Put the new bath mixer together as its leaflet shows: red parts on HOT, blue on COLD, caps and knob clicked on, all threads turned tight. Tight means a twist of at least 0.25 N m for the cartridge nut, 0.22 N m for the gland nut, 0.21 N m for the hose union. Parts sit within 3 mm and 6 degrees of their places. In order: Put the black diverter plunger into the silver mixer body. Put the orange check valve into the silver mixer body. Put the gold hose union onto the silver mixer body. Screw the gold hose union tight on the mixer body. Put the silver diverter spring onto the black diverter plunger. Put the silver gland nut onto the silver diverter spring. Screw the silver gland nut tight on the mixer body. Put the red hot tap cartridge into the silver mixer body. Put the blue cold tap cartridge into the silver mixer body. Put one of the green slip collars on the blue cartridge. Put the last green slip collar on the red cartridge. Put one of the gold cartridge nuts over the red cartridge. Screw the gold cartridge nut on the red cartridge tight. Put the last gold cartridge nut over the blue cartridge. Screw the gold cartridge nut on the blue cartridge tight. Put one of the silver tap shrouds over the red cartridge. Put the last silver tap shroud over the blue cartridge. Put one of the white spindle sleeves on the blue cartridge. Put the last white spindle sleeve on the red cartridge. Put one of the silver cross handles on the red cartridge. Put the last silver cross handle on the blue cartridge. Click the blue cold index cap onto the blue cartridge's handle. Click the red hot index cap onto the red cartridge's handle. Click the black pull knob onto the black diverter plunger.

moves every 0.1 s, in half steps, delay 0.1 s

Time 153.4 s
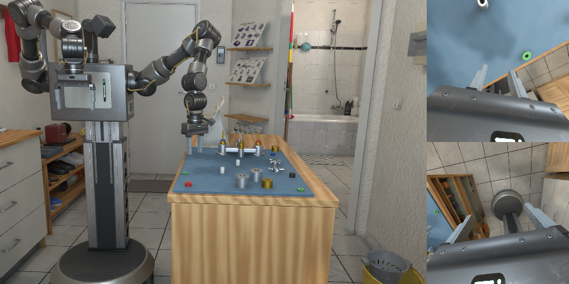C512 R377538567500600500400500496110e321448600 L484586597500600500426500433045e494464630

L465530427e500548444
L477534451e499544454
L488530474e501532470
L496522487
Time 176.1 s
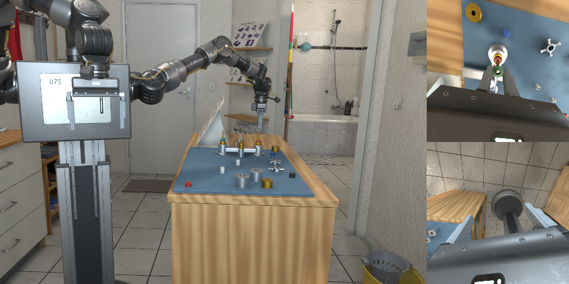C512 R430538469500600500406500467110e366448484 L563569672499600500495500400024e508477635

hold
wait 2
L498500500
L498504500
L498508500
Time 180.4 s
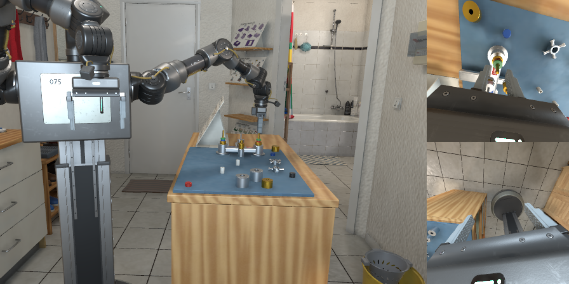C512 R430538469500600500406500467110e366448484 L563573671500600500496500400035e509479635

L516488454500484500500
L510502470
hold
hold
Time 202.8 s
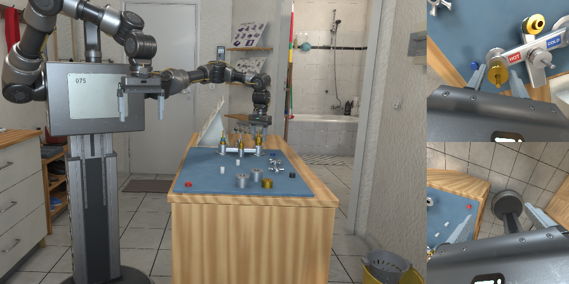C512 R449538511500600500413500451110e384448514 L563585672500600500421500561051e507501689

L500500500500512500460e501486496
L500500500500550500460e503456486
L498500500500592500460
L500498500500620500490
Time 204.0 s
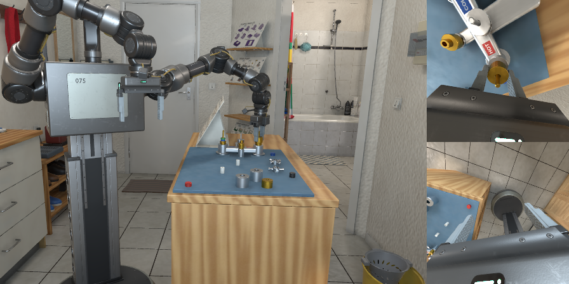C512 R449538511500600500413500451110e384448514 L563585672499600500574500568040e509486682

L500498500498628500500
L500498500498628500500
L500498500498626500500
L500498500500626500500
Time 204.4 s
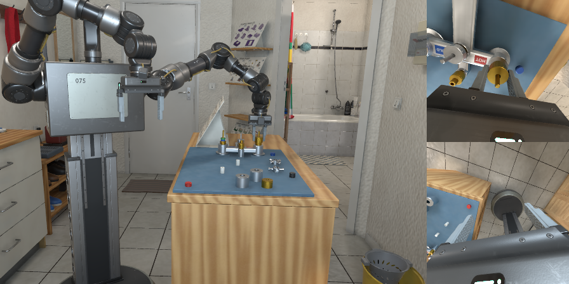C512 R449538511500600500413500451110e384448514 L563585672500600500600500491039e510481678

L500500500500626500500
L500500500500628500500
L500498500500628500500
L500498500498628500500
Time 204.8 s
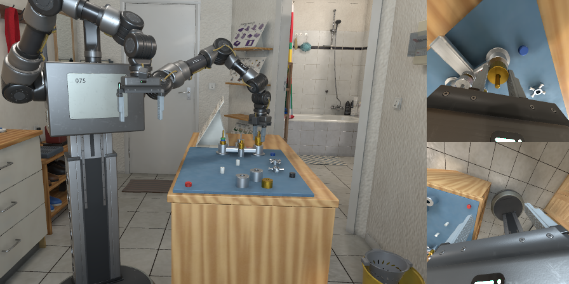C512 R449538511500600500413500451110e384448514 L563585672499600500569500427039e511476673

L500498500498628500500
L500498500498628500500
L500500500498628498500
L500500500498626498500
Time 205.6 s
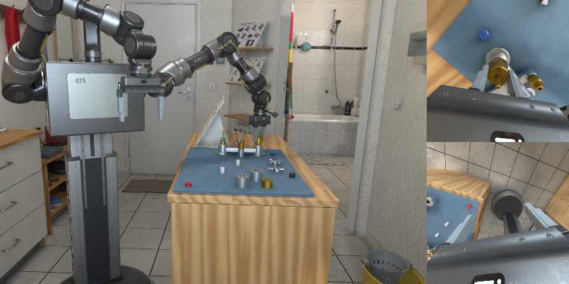C512 R449538511500600500413500451110e384448514 L563585672500600500416500446039e516470661

L500500500500628500500
L500500500500626500500
L500498500500620500500
L498498500500582500500
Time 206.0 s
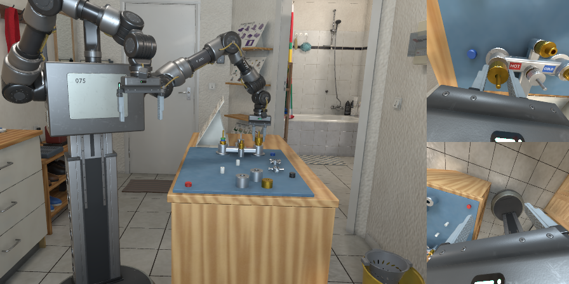C512 R449538511500600500413500451110e384448514 L563585672500600500403500526039e519469654

L498498500500538500500
hold
hold
L498498500500498500511
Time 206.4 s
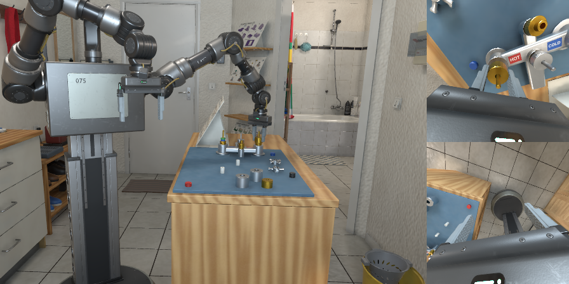C512 R449538511500600500413500451110e384448514 L563586672500600500419500559039e520469651

L498498500500488500500
L498498500500452500500
L500498500500410500500
L500500500500384500500
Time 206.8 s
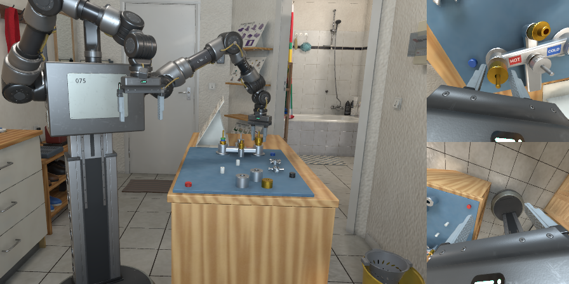C512 R449538511500600500413500451110e384448514 L563585672500600500410500543050e520468652

L500500500500378502500
L500500500500378502500
L500500498500376500500
L498500498502376500500
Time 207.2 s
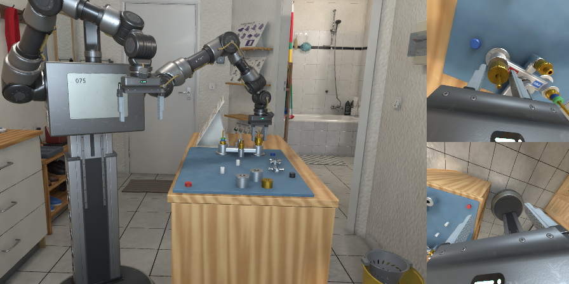C512 R449538511500600500413500451110e384448514 L563585672499600499406499465050e517469658

L498500500502376500500
L500498502502376500500
L500500500500378500500
L500500500500376500500
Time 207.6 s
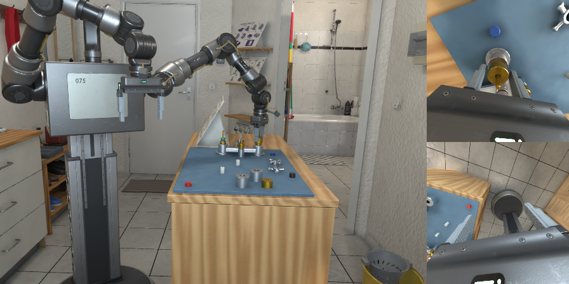C512 R449538511500600500413500451110e384448514 L563585672500600500460500408050e515471665

L498500498500376500500
L498498500502378502500
L498500500500378502500
L500500500500376500500
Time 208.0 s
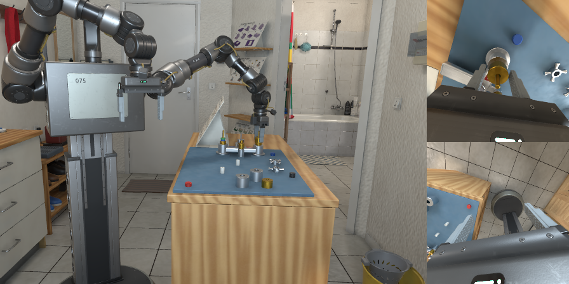C512 R449538511500600500413500451110e384448514 L563585672500600499538500408050e512474671

L500500500502376500500
L500498500502376500500
L500500500500376500500
L498500500500376500500
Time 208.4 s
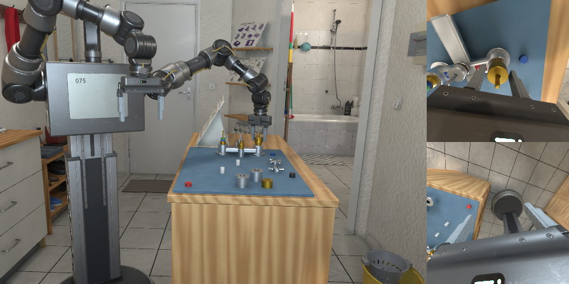C512 R449538511500600500413500451110e384448514 L563585672500600500593500464050e510478676

L498500500500376502500
L500498500500378502500
L500500500500376502500
L500500500502376500500
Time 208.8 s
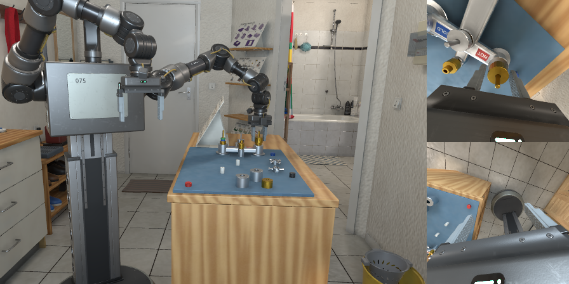C512 R449538511500600500413500451110e384448514 L563585672500600499591501542050e509483680

L498500498502376500500
L500498498502378500500
L500500500500376502500
L500500500500376502500
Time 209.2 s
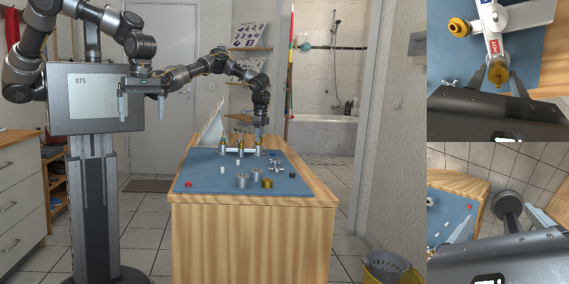C512 R449538511500600500413500451110e384448514 L563585672500600500532500595050e508488684

L500500502500376500500
L498500500500376500500
L498500500500384500500
L498498498500422500500
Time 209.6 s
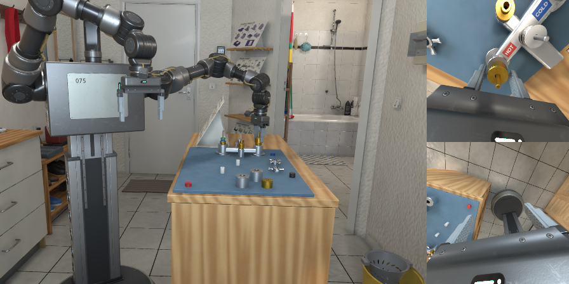C512 R449538511500600500413500451110e384448514 L563586672500600499454501589050e507493686

L500498500500462500500
hold
hold
hold
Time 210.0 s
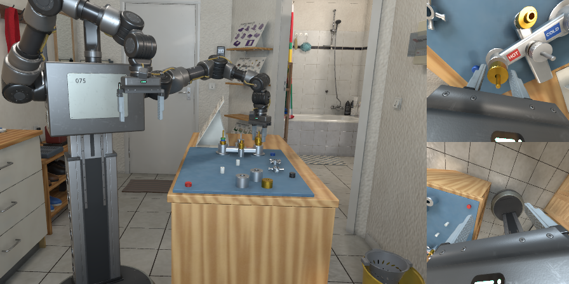C512 R449538511500600500413500451110e384448514 L563585672500600499433500574050e507495687

L500500500500504500460
L500500500500512500460
L500500500500550500460
L498500500500592500490
L498500500500620500490
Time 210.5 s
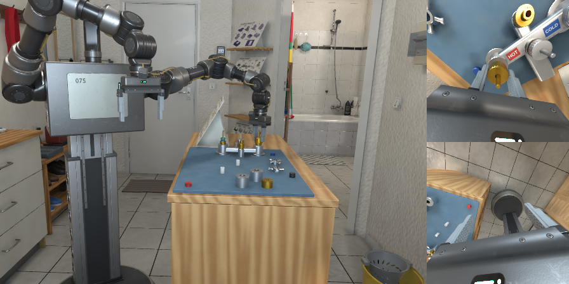C512 R449538511500600500413500451110e384448514 L563585672500600499442501581041e507494687

L498500500500626500490
L498500500500628500500
L500500500500628500500
L500500500498628500500e502480488
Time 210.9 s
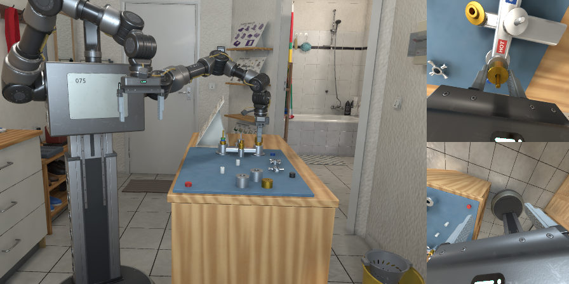C512 R449538511500600500413500451110e384448514 L563586672499600500517500599040e508489684

L500500500498628500500
L500500500498628500500
L500500500498626500500
L500500500498628500500
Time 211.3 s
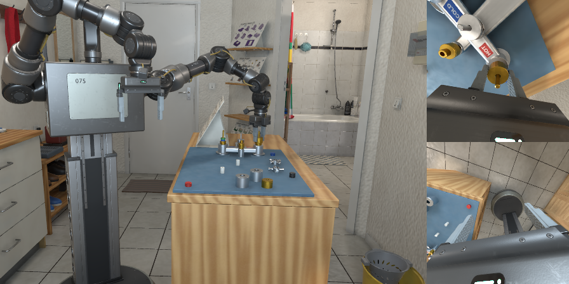C512 R449538511500600500413500451110e384448514 L563586672499600500584501554040e509485681

L500500500498628500500
L500500500500628500500
L500500500500626500500
L500500500500626500500
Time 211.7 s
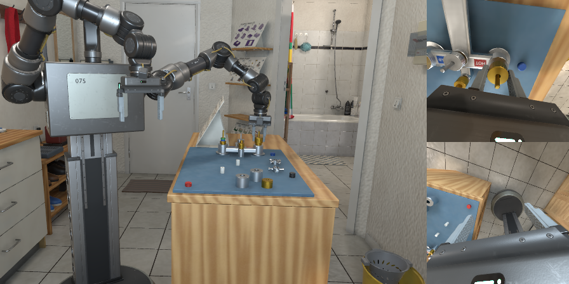C512 R449538511500600500413500451110e384448514 L563586672499600500597500474040e510480677

L500500500498626498500
L500500500498626500500
L500500500498628500500
L500500500498628500500
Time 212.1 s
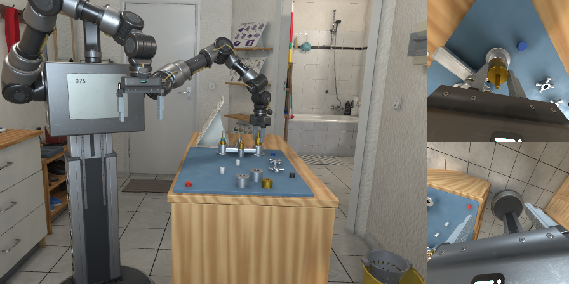C512 R449538511500600500413500451110e384448514 L563586672499600500546500411040e512476672

L500500500498628500500
L500500500498626500500
L500500500498628500500
L500500500498628500500
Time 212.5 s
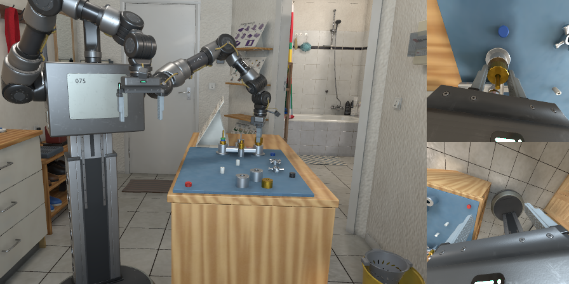C512 R449538511500600500413500451110e384448514 L563586672499600500466500406040e514472666

L500500500498628500500
L500500500498626500500
L500500500498626500500
L500500500498626500500
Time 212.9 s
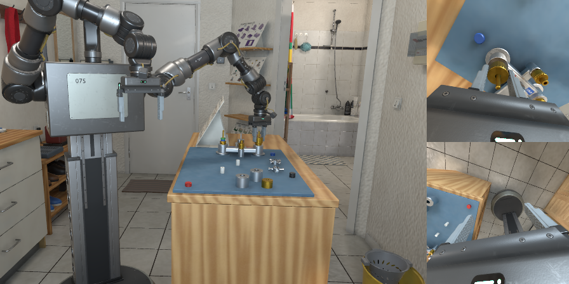C512 R449538511500600500413500451110e384448514 L563586672500600500408500462040e517470659

L500500500500628500500
L500500500500628500500
L500500500500620500500
L500500500500582500500
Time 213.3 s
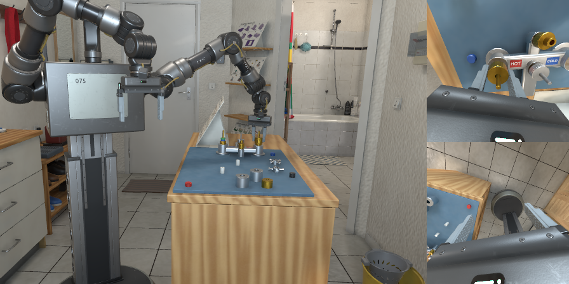C512 R449538511500600500413500451110e384448514 L563586672500600500409500542040e520469652

L498500500500538500500
hold
hold
hold
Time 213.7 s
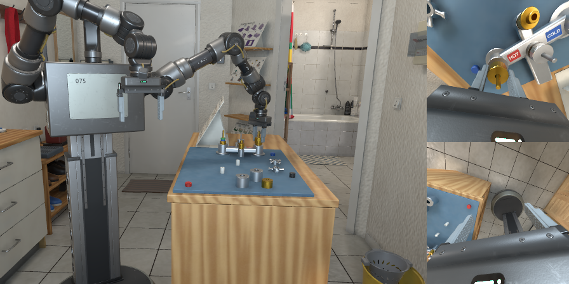C512 R449538511500600500413500451110e384448514 L563586672500600500431500572040e522469649

L498500500500496500510
L498500500500488500500
L500500500500450500500
L500498500500410500500
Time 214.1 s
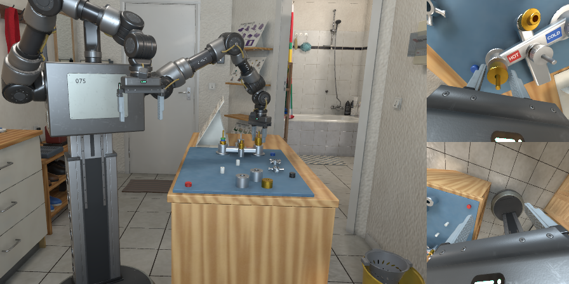C512 R449538511500600500413500451110e384448514 L563586672500600500429500570050e521469649

L500498500500380500500
L500498500500374500500
L500500500500374500500
L500500500502374500500
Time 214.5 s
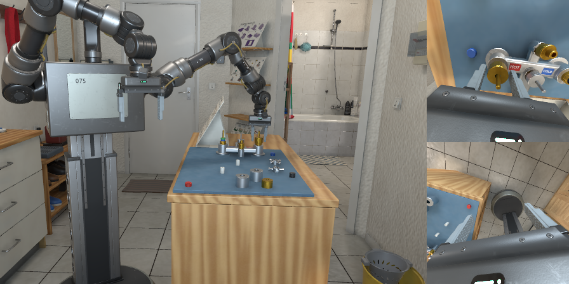C512 R449538511500600500413500451110e384448514 L563586672500600499401500511050e519469655

L498500500502374502500
L500500498500374500500
L500500500500374500500
L500500500502374500500
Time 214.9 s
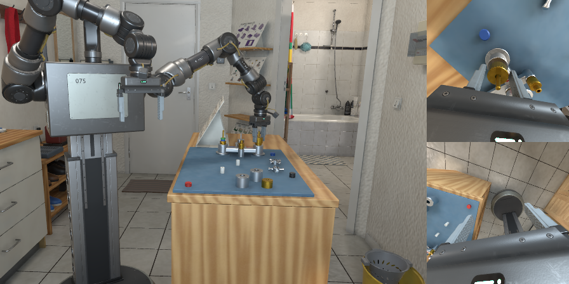C512 R449538511500600500413500451110e384448514 L563586672500600499432499427050e516470662

L498498500502372500500
L498498498500374500500
L498500500500374500500
L500500500500374500500
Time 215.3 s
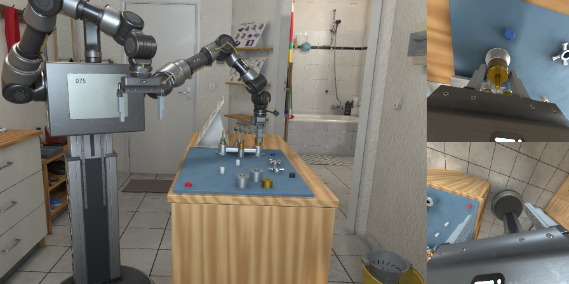C512 R449538511500600500413500451110e384448514 L563586672500600499507499400050e513473668

L500500500502374502500
L500498500500374502500
L500500500500376500500
L500500500502374500500
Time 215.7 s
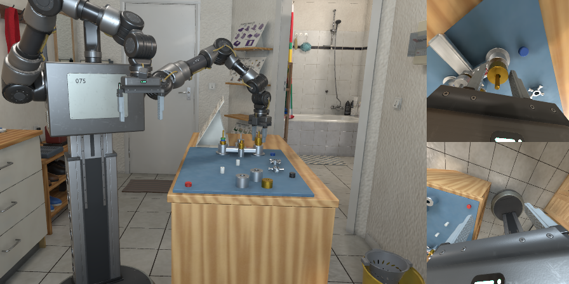C512 R449538511500600500413500451110e384448514 L563586672500600499578500438050e511477674

L498500500502374500500
L498500500500374502500
L500500500500374500500
L500500500500374502500
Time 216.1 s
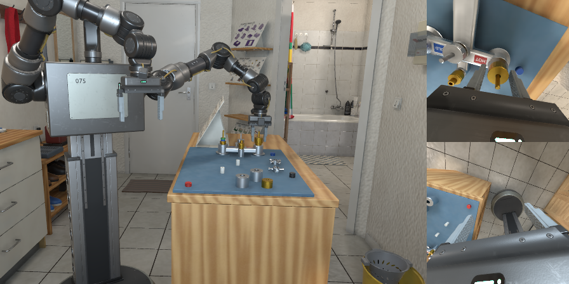C512 R449538511500600500413500451110e384448514 L563586672500600499599500515050e510481679

L500498500502374500500
L500500500502374502500
L498500498500374500500
L498500500500374500500
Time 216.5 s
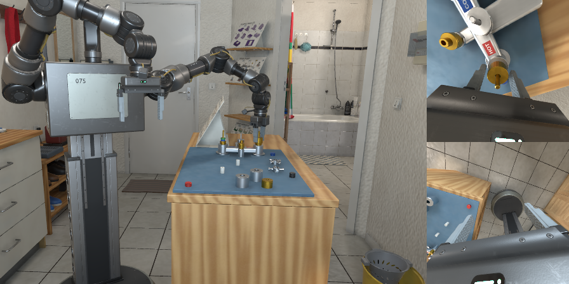C512 R449538511500600500413500451110e384448514 L563586672499600500556501583050e509486682

L498498500500374500500
L500498502500374502500
L500500500500374502500
L500500500502380502500
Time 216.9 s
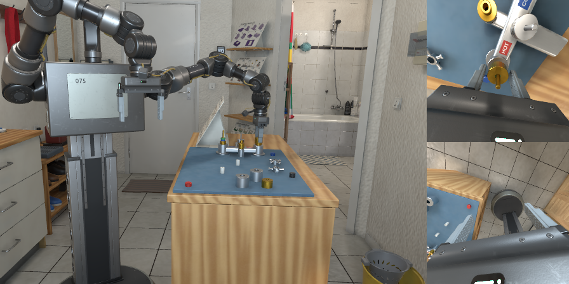C512 R449538511500600500413500451110e384448514 L563586672500600499478501597050e508491685

L500500498502418500500
hold
L498500500
hold
